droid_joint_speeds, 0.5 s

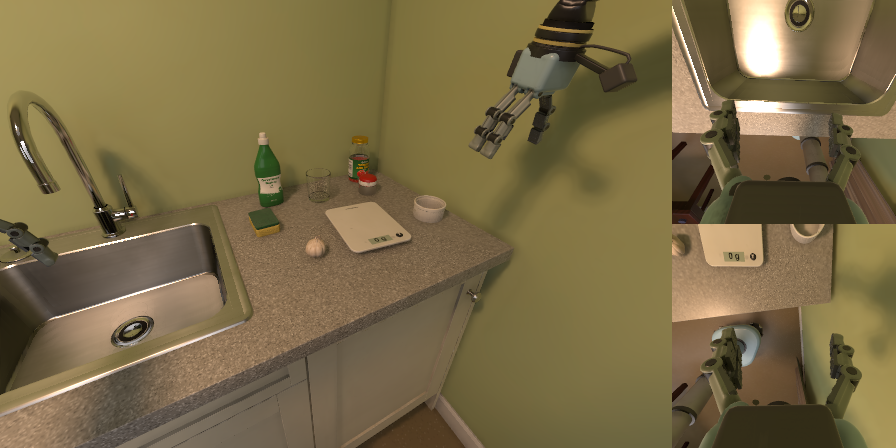R joints -23 115 102 104 -54 20, 428 -526 1189, 16 -4 -99, -8 -100 3, 104. L joints 50 0 58 0 -107 0, 614 241 1070, 0 0 -100, 0 -100 0, 104. Torso joints 629. Camera 150 -42 1329, 75 -40 -53, -47 -88 0

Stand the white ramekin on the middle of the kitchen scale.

[0.51, -0.68, 0.03, -0.86, -0.27, 0.37, 0.00, 0.00, 0.00, 0.00, 0.00, 0.00, 0.00, 0.00, -0.001]
